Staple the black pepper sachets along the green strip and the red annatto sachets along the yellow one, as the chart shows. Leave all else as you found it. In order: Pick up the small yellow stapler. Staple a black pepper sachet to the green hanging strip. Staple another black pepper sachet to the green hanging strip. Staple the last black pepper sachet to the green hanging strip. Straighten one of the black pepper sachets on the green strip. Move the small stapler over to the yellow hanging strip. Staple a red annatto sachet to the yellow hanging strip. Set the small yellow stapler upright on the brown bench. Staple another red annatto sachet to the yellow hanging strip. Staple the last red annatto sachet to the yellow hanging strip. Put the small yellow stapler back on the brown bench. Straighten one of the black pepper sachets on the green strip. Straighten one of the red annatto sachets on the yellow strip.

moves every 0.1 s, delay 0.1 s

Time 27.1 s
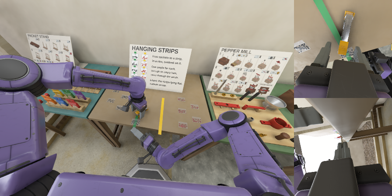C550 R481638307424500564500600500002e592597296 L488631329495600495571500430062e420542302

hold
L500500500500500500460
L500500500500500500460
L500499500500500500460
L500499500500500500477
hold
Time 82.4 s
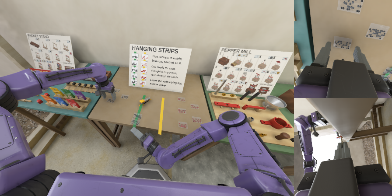C550 R481638307424500564500600500002e592597296 L438633360500600500598500482062e396552293

L499516501
L499511500
L500506500501500500487
hold
hold
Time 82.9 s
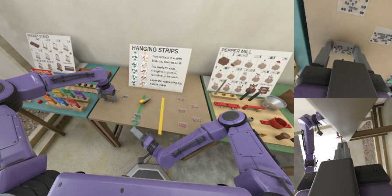C550 R481638307423500564500600499002e592597296 L437638360500600500598500482049e396553294

hold
L500499500
L500496500
L500491500
L500485500
L500482500
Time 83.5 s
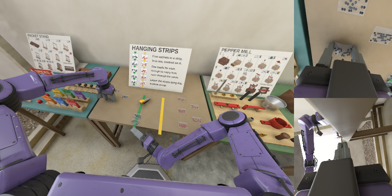C550 R481638307423500564500600500002e592597296 L437636360500600500598500482049e396552293

L500485500e498497497
hold
hold
L500499500
hold
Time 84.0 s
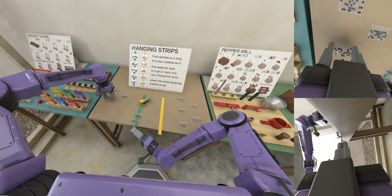C550 R481638307424500564500600500002e592597296 L437633360500600500598500482049e395552292

hold
L508500496
L517499492
L534499485
L548498478500501500500e515490507
L560498473e521488510
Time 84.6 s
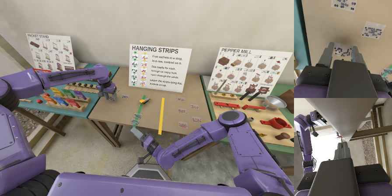C550 R481638307424500564500600500002e592597296 L445632357500600500598500482049e398550293

L566498470e525488512
L569498469499501499500
L569499469499502499500
L566500471
L561502474e537491514
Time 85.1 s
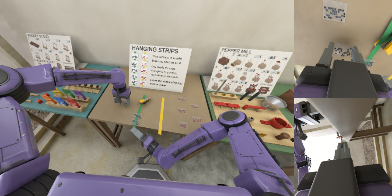C550 R481637307424500564500600500002e592597296 L470632346500600500598500480049e409544298

L555504479e536495514
L549507484e534500514
L539509489e529502512
L528511493e522505510
L517513496
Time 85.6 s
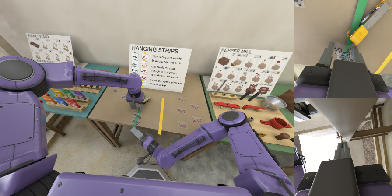C550 R481638307424500564500600500002e592597296 L488634340500600499598500480049e421544303

L509512498
L503510499
L501506499500500500513
L500502500
hold
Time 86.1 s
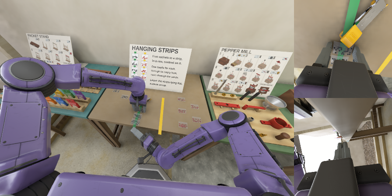C550 R481638307423500564500600499002e592597296 L490638339500600500598500480062e424545304

hold
hold
hold
L500491501
L501484502500502500500
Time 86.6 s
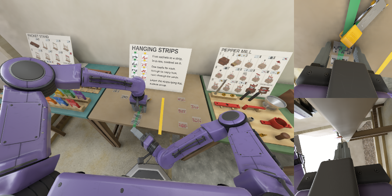C550 R481638307423500564500600500002e592597296 L490637339500600499598500480062e424545304

L503480508499513501500
L505482514498526502500e504508505
L507487522496538502500e509517510
L508491526495544502500e513522513
L507494524496540502500e514519511
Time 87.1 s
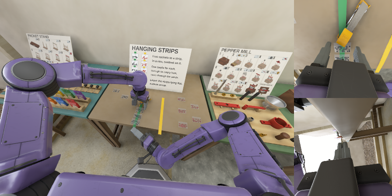C550 R481638307424500564500600499002e592597296 L492631345498600497587500450062e425547306

L505496519497531502500e512516509
L503497511499520501500
hold
hold
L500500501500501500500
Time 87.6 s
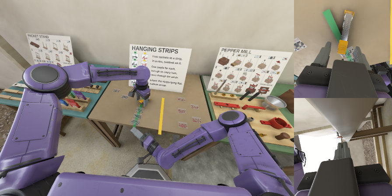C550 R481638307424500564500600500002e592597296 L493630350495600495569500427062e428551308

hold
hold
L500500501500500501472
L499500501
hold
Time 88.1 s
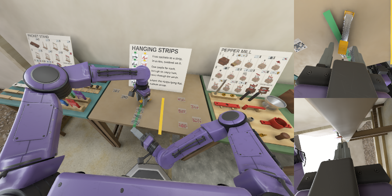C550 R481638307423500564500600500002e592597296 L493630350495600495569500427034e429552308

hold
L500500500500500500466
hold
hold
hold
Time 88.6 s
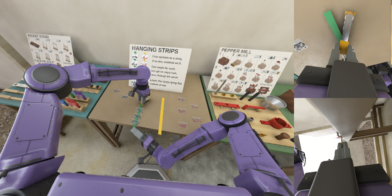C550 R481638307423500564500600500002e592597296 L493630350494600495569500427020e429552308

hold
hold
L500500497
L499500495
L499500492
L499499491
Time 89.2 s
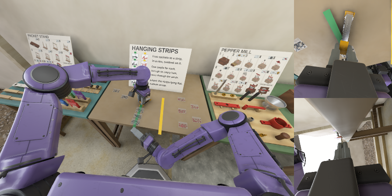C550 R481638307423500564500600500002e592597296 L493630349495600495569500427020e428551308

L499499490500501500500
L499500490
L499500490
L499501491
L499500493
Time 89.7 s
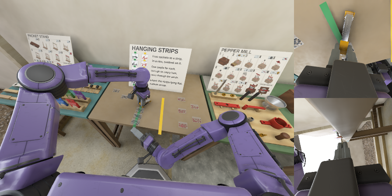C550 R481638307423500564500600500002e592597296 L492630345495600495568500427020e427550307

hold
hold
hold
hold
L500500500500500500512
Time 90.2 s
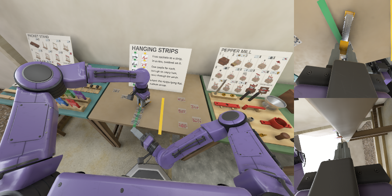C550 R481638307423500564500600500002e592597296 L492630344494600495568500427020e426549307

hold
hold
hold
L500496500
L501488501
L503475503
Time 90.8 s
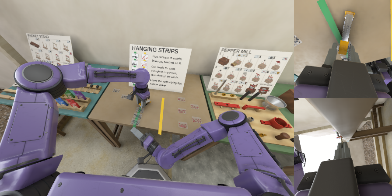C550 R481638307423500564500600499002e592597296 L492629344494600495568500427032e426549307

L506461507e504488495
L508456510
L509459511
L507470509
hold
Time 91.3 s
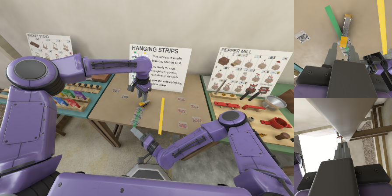C550 R481637307424500564500600499002e592597296 L495615348495600495568500427032e429544305

hold
L501497501500500499500
L500499500500500499468
L500499500
hold
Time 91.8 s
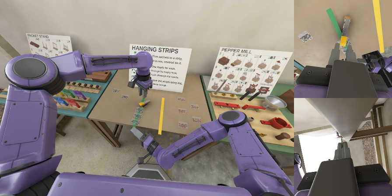C550 R481637307423500564500600500002e592597296 L495613348495600495568500427000e429543305

hold
L500500500
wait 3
L497509498500500501500
L483556484e482519505
L473592472e472532508
L490546485e487516505
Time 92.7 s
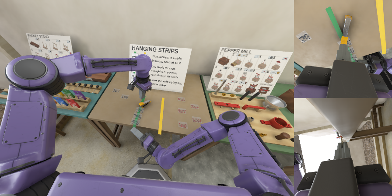C550 R481637307423500564500600500002e592597296 L492624346494600495568501427000e426547306

L514467506e513489498
L517430509
L504443499
L491471491
hold
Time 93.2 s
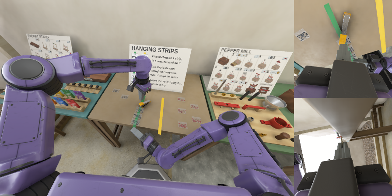C550 R480638307423500564500600500002e592597296 L492614345494600496568501427000e425543304

L493496496
hold
L501499499
hold
hold
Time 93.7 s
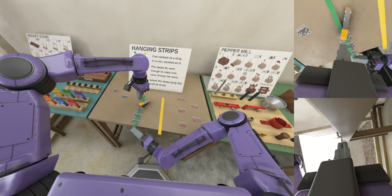C550 R481638307423500564500600500002e592597296 L491613344494600495568500427000e424542303

hold
L505500505
L509500510
L512500514
L512500515500500499500
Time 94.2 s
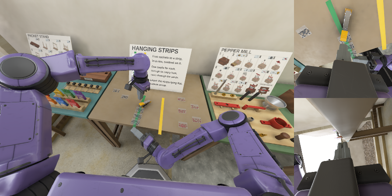C550 R481638307424500564500600500002e592597296 L493613346494600495568500427000e427542304

L509500511
hold
hold
hold
hold
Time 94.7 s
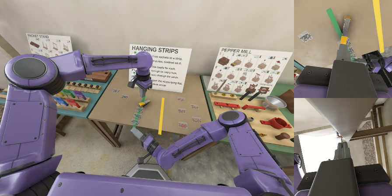C550 R481638307423500564500600500002e592597296 L495613348495600495568500427000e429543305

L501499500
L498509497
L483557483501499501500e480521505
L472596470e470535508
L489548484e486518505
L514466506e513488497
L517428509500501499500e514472491
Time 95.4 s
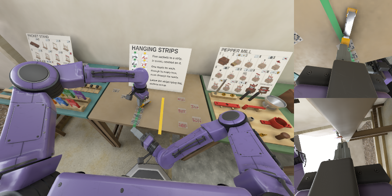C550 R481637307423501564500600499002e593597296 L491630343495600496569501428000e425548306

L505440500e499475488
L492470491
L488488492
L493496496499500500500
hold
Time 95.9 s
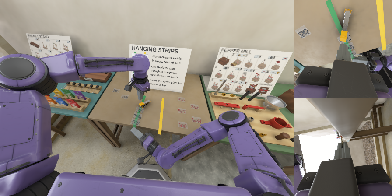C550 R481638307423500564500600500002e593597296 L492613344496600496568500427000e424542303

hold
hold
L500505500500500500540
L501510501500500500540
L502516501500500500536
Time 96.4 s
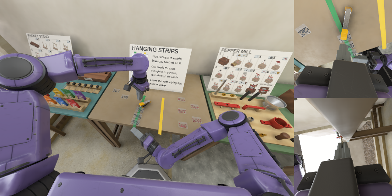C550 R481638307424500564500600500002e592597296 L491614344495600495568500427025e424542303

L503519501
L502521501
L502523501
L501525501e503513507
L501526500e501514507
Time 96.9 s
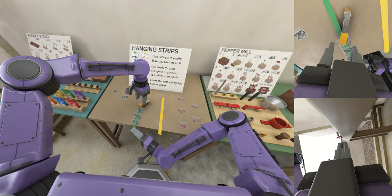C550 R481638307424500564500600500002e592597296 L492621344495600495568500427045e425545305

L501526500e501514506
L500523500e501512505
L500516500
hold
hold
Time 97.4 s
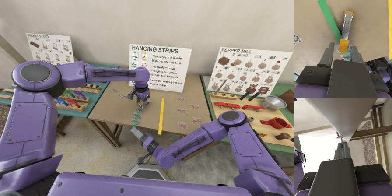C550 R481637307423500564500600499002e592597296 L492629344495600495568500427045e426549307

hold
hold
L500500500500500500460
L500500500500500500460
L500500500500500500475
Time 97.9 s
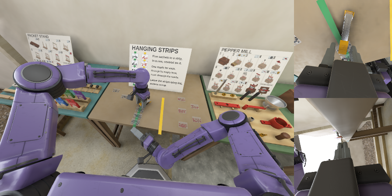C550 R481637307423500564500600500002e592597296 L492630344495600495568500427020e426549307

hold
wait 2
L501500505
L502499511
L504499518
L505499522
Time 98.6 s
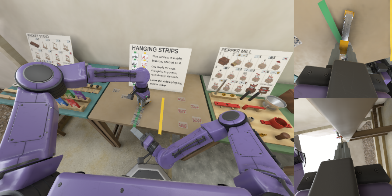C550 R481637307424500564500600500002e592597296 L493630346495600495568500427020e427550307

L505500524
L505500525
L505500525
L505499525e515511506
L505500522
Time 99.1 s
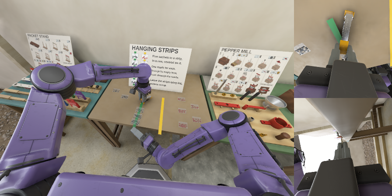C550 R481637307424500564500600499002e592597296 L495630356495600495568500427020e433553309

L504500518
L502501512
hold
hold
L500500501
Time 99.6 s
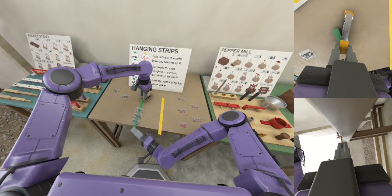C550 R481638307424500564500600500002e592597296 L496630360495600495568500427020e436556310

hold
hold
L500500500500500500524
hold
hold
hold
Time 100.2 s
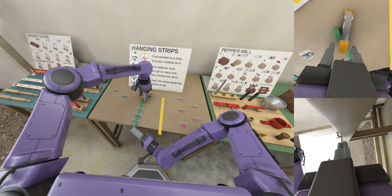C550 R481638307423500564500600500002e592597296 L496630361495600495568500427044e436556310

L500495500500500500518
L500488500
L491482502501496500500
L476479506501487499500
L456484510502477499500e466488491
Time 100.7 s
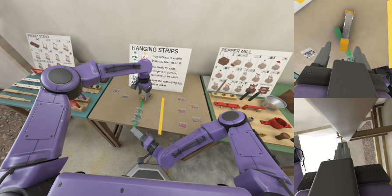C550 R481638307423500564500600500002e592597296 L493626361495600496571500429062e434553309

L440493514503468498500e456491489
L431504515503463498500e452496488
L428513516503462498500e454499487
L436516514503466498500e461502488
L449514511503473499500e471502490
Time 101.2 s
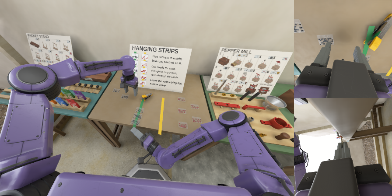C550 R481638307423500564500600500002e592597296 L470627367499600499594500467062e418551305

L466510507502482500500e481502493
hold
hold
hold
hold
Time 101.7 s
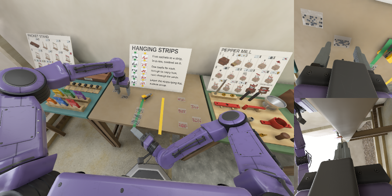C550 R481638307424500564500600500002e592597296 L461629368500600500598500482062e413552303

L499500500500500500500
hold
L500503500
L499510501
L499516501
L498521501
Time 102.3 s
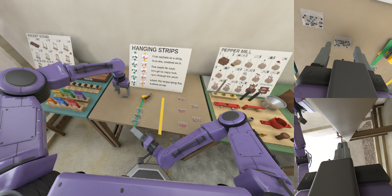C550 R481638307423500564500600500002e592597296 L461631369500600500598500482062e413552304

L499521501500500499500
L499519500
L500514500
L500509500
L500504500500500500487
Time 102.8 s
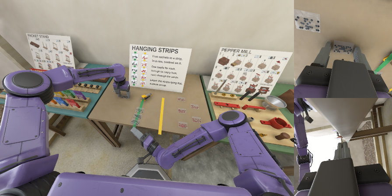C550 R481638307423500564500600499002e592597296 L461638369500600500598500482062e414555305

L500501500
hold
hold
L500498500
L500494500
L500489500
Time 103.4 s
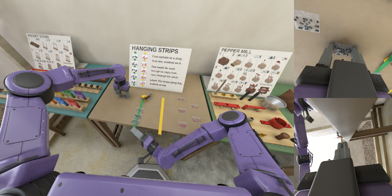C550 R481638307424500564500600499002e592597296 L460638369500600500598500482049e414555305

L500483500
L500483500
hold
L500494500
hold
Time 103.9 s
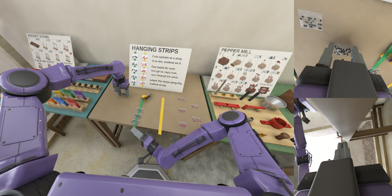C550 R481638307423500564500600500002e592597296 L460633369500600500598500482049e413553304

hold
hold
L507499494e499501500
L516499487
L532498475500501500500
L545497466500502500500
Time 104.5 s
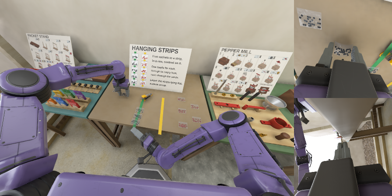C550 R481638307423500564500600499002e592597296 L463633367500600500598500482049e414552304

L554498460500503500500e517486501
L556499460e522488503
L554503467500502500500e526493506
L550506475e529496507
L541509484e527501508
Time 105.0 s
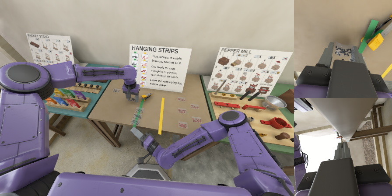C550 R481638307424500564500600500002e592597296 L482632354500600500598500479049e422548305

L532511490
L520513494
L510513497
L504510499
L501506500500500500513
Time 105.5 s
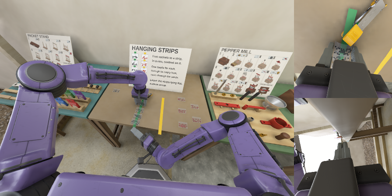C550 R481638307424500564500600500002e592597296 L492637350500600500598500479049e428549307

hold
hold
hold
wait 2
L500491500
L501483502500502500500
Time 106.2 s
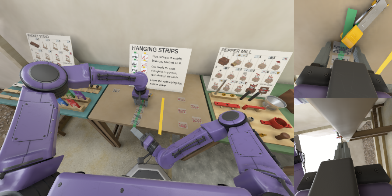C550 R481638307423500564500600500002e592597296 L492638350500600500598500479062e428549307

L503480508499513501500
L505482514498525501500e506509505
L507487522496538502500e513518509
L508491525495543503500e518524511
L507494524496540503500
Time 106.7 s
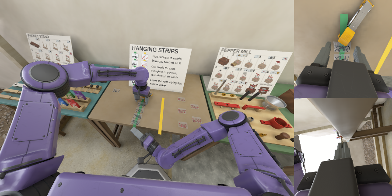C550 R481638307424500564500600500002e592597296 L494632355498600498589501455062e431552309

L506496518497532502500
L504497511498520501500
hold
hold
hold
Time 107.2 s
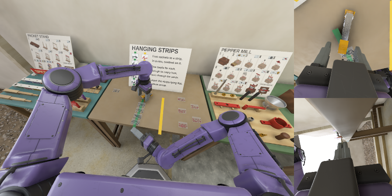C550 R481638307424500564500600499002e592597296 L496630360495600495569500427062e436556311

hold
hold
L500500500500500500460
L500500500500500500460
L500500500500500500460
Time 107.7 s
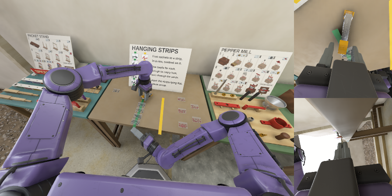C550 R481638307423500564500600500002e592597296 L496630360495600495568500427022e436556311

L500500500500500500478
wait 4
L499500497
L498499493
L498499490
L498499488
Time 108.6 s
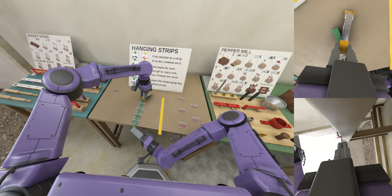C550 R481638307423500564500600499002e592597296 L495630359495600495568500427020e435555310

L497500488501501500500
L497500489
L498501492
L499500495
hold
